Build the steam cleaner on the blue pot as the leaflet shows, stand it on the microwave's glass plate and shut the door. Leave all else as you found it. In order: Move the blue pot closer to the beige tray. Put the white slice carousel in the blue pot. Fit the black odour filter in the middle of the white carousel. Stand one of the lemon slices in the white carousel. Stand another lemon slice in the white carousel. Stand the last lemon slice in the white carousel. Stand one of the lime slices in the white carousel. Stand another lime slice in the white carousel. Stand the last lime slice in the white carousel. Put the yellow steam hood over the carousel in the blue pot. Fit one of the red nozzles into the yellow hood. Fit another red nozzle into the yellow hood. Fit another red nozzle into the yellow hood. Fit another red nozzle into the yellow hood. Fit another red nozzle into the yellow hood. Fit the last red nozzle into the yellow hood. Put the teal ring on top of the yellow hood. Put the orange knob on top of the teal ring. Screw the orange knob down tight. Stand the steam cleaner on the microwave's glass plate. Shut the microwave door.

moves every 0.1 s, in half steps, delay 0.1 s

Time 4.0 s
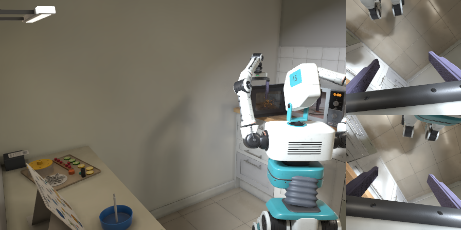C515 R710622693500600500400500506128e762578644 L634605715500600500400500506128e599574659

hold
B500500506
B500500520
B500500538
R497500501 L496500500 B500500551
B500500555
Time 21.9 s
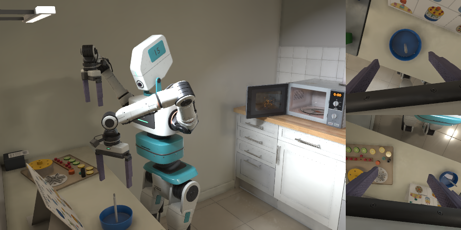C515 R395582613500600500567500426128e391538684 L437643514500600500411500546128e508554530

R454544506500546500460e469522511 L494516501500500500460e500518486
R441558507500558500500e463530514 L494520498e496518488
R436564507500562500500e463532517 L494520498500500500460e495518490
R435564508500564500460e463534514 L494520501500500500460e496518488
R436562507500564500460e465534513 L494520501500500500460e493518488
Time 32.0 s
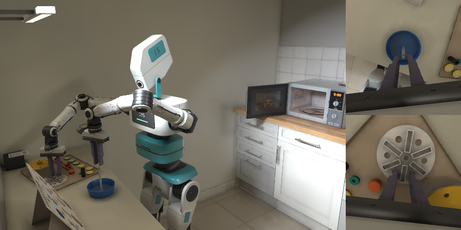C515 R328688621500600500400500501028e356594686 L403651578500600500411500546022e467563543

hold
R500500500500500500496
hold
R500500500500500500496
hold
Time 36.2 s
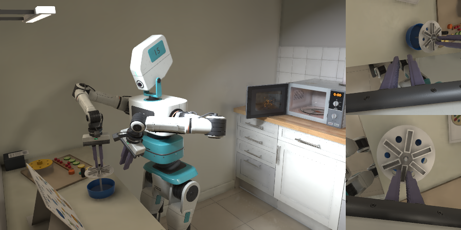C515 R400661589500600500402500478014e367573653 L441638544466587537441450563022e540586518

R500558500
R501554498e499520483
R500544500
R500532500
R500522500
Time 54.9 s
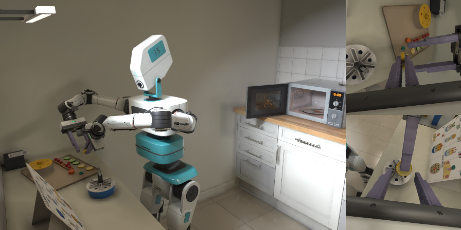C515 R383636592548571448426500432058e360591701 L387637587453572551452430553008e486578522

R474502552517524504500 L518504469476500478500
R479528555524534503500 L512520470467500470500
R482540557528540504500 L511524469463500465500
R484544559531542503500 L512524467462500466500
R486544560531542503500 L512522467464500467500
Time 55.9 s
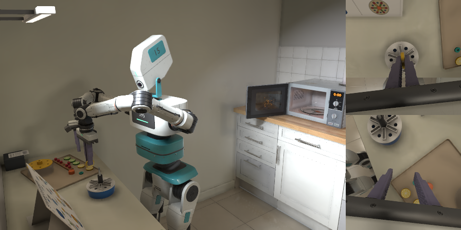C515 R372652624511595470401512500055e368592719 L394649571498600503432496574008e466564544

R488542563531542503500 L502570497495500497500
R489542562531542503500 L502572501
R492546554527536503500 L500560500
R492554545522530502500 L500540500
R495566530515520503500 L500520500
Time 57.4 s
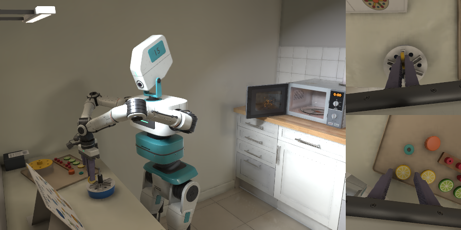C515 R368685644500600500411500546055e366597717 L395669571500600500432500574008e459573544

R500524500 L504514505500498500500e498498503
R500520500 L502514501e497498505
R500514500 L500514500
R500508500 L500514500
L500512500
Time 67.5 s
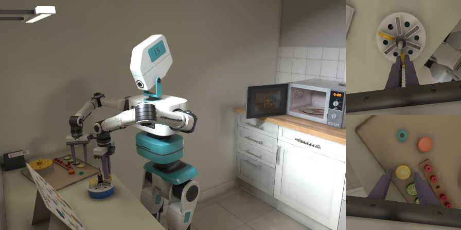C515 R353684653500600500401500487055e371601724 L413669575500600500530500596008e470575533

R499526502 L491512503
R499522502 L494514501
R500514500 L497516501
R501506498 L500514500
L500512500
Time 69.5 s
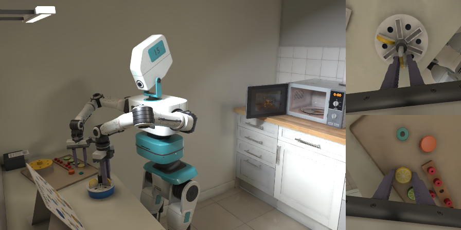C515 R353689653500600500401500487043e370601724 L412673575500600500530500596020e468577533

R502436497498498499500 L500420500
R505434484495496497500 L498416503502498501500
R511438469489490495500 L495424504506492502503
R517444451482484491500 L488438504513484501500
R524448437477480488500 L484454506521476504500
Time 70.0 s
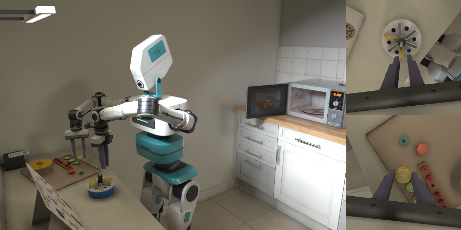C515 R354672650502600495402501482043e372600726 L411652576499600502527498596020e473568534

R528452427473478487500 L479468510527468506500
R530454424469476485500e493486488 L475476513530462505500
R530454424469476485500e489486484 L472476513532460506500
R530452424469476485500e489486484 L472478513532460509500
R531452425469476485500 L471478512532462509500
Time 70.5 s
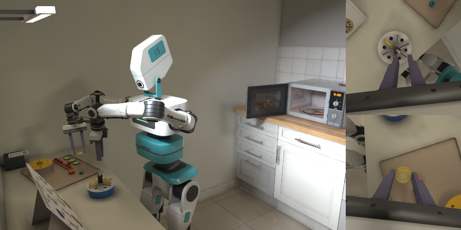C515 R362658630518594472408506461043e369597722 L405642579490596526497474596023e479571528

R530450424468476487500 L471476512532462506500
R531452425469476485500 L470474509532460506500
R532454428471478486500 L472474510532460509500e534508481
R533460433474482488500 L471474508532460509500
R534468439479486491500 L471474508532462506500
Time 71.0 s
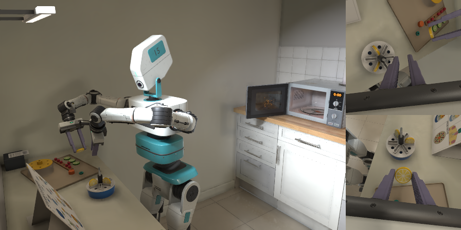C515 R371645609539579453421504439043e365594713 L397636582469583546466445576023e488575523

R534478443485490493500 L475480505527470506500
R535486449491494496500 L481484504518476505500
R537492453 L491492503511486502500
R538496460498498499500e491482466
R530500467e493488474
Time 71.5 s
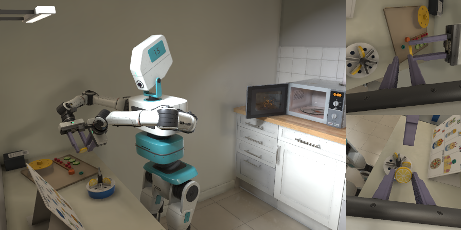C515 R381639594548571448426500432043e361592703 L391630583452571552452429552023e493577520

R520500477e496492481
R511502490e498498492 L500500500
hold
R500500500
hold
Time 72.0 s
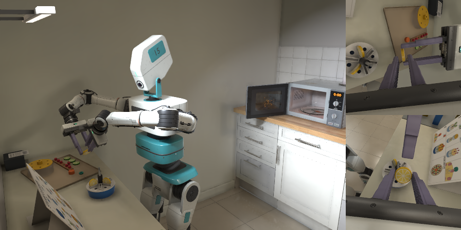C515 R386639589548571448427500432043e359590699 L391631583452571552452429552023e493577520

hold
L497506505
L491514511
L485524516
L482530521
L482528521
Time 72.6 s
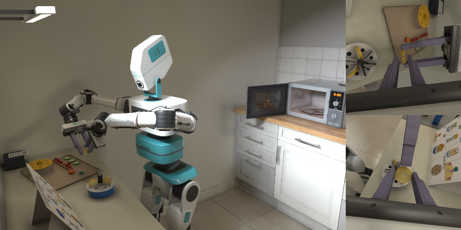C515 R386639589548571448427500432043e359590699 L389634586452571552452429552023e490578521

L484524518
L488518511
L493510507499500502497
L498504503
L499502502
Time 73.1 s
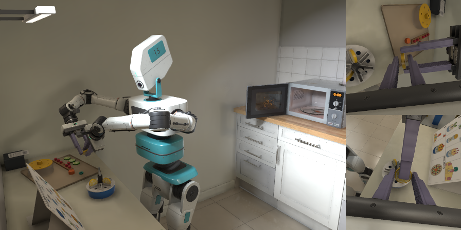C515 R386639589548571448427500432043e359590699 L385640590452571552452429552023e485579522

L499500502500500500496
hold
L500500500500500500497
hold
L500500500500500500497
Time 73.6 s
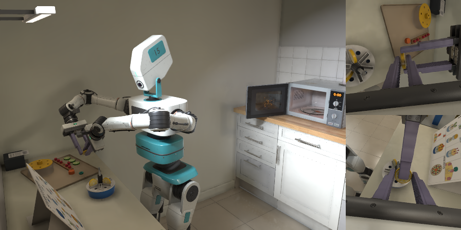C515 R386639589548571448427500432043e359590699 L385640590452571552452429552016e484579522

hold
L500498500500500500497
hold
L500500500500500500497
hold
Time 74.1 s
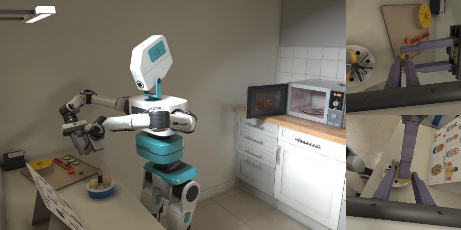C515 R386639589548571448427500432043e359590699 L385640590452571552452429552008e484579522

L500500500
R500500500500500500514
hold
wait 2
R499498502 L501498498
R492486509 L507490493
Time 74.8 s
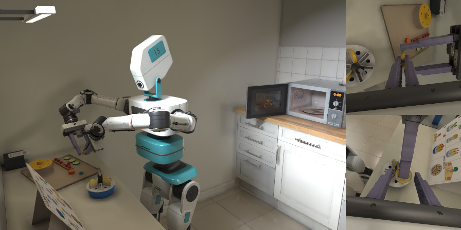C515 R386639589548571448427500432057e360590699 L385640590452571552452429552008e484579522

R482474521500502500500 L514480485501498498500
R468468539503504502500 L518480483499492494500
R458472554508506503497 L519486486495484485500
R450498570514514504500 L518498495492472476500
R445524581519520507500 L515510503491464470500
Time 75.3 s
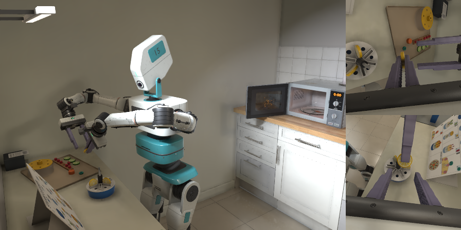C515 R379633597546573449425501434057e362590705 L389636586453574548445433549008e488574523

R445536586525522509500 L514516504491462470500
R444540588528524508500e523508546 L515516503489460469500
R446542589525524509500e526508545 L515516503490460467500
R444542590525524509500e523518541 L516516505490460467500
R444542590527524510500 L516514505490460467500
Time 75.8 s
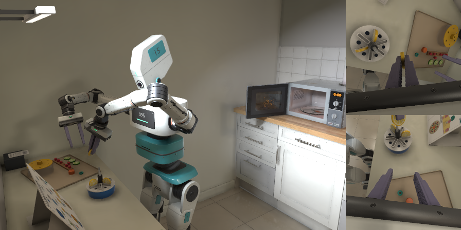C515 R364642620529586457412507453054e368593720 L393639587464590524414457528008e482555539

R446540589527524510500 L517514504489460469500
R447538590527524510500 L518514505489462469500
R446538591527524510500 L520516506491462470500
R444540590525524509500 L516522505493466474500
R444540590525524509500 L513532506492474478500
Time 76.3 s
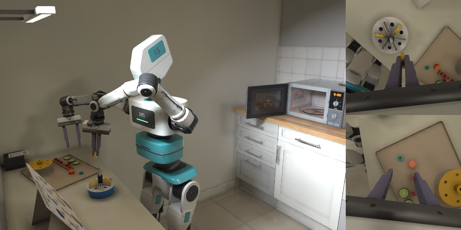C515 R348653646513596475403507477054e374600729 L398643588487599505401487495008e471549556

R446538591525524509500 L509548504496482483500
R449538586525524509500 L506560502498488489500
R458548573522520507500 L503570499e469532499
R468558553517514506500 L500574500500498500500e474538488
R479568532509508504500 L500564500e478538483
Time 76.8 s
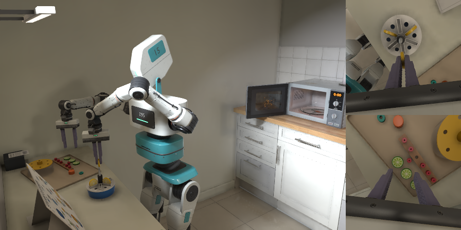C515 R334665670502600495400502500054e378603733 L400658589500600500402500479008e461555562

R493576515503504502500 L500548500e483532482
R498566506 L500524500e491520487
R500548500502500501500
R499524497 L500500500
hold
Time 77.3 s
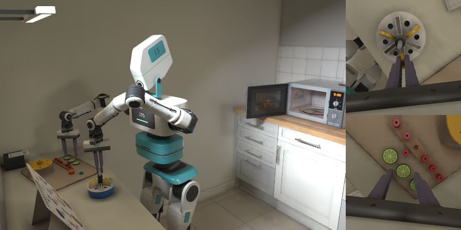C515 R331683674500600500400500504054e377604732 L400668589500600500402500478008e457562558

hold
hold
hold
R500506500 L502502497
R501514503 L502504494
R501522503 L501508491
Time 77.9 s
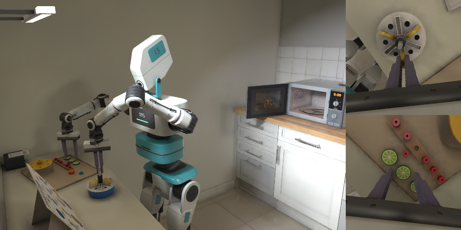C515 R331684674500600500400500504054e377604732 L401669589500600500402500478008e457562558

R500526500 L502512489500498500500
R500522500 L503514492
R500514500 L499514497
L500514500
L500514500
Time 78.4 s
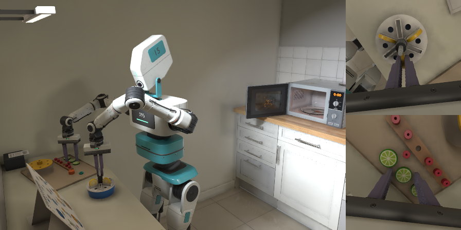C515 R332690674500600500400500504054e377604731 L401672587500600500403500478008e457563557

L500512500
R500500500500500500497 L500508500500500500512
R500500500500500500496
hold
R500500500500500500497
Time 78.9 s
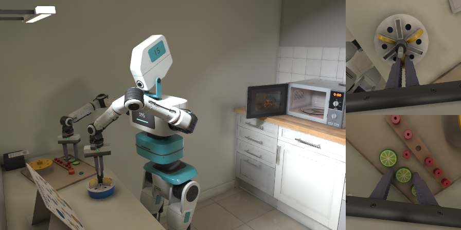C515 R332690674500600500400500504050e377604731 L401674587500600500403500478010e456564557

hold
R500500500500500500497
hold
R500500500500500500497
hold
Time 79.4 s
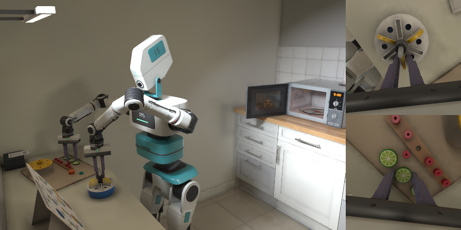C515 R332690674500600500400500504043e377604731 L401674587500600500403500478020e456564557

hold
R500498500 L500496500
R500482500 L500480500
R500460500 L500460500
R502438497498498499500 L500436500
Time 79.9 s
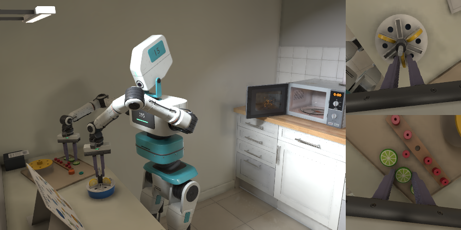C515 R331687674500600500400500504043e377604732 L401671587500600500403500478020e457563557

R506424487496496500500 L500420500
R519428467491490496500 L498418499501504503500
R530440446485484493500 L497424498501508506503
R541452424479478491500 L493438496504516512500
R549458413475476491500 L490452494507524519500
